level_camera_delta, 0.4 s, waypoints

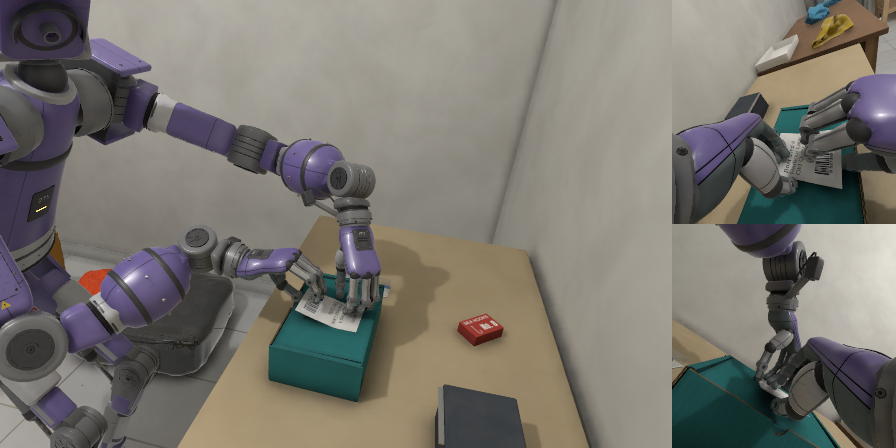R -5 490 679, 70 69 -17, 67 -72 -17, 21, tips 16 28 125, 21 64 126, 4 64 126, -12 64 121. L 56 499 682, -11 99 0, -37 -4 93, 29, tips 15 -24 125, 21 -69 125, 4 -68 124, -13 -70 122. Base. Camera 591, 4 45 89, 100 -8 0

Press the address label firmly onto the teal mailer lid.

R504502500509500538501t499500500i500500500m500500500r500500500 L500505502501500501503t500500500i500500501m500494503r500500500 B500500500
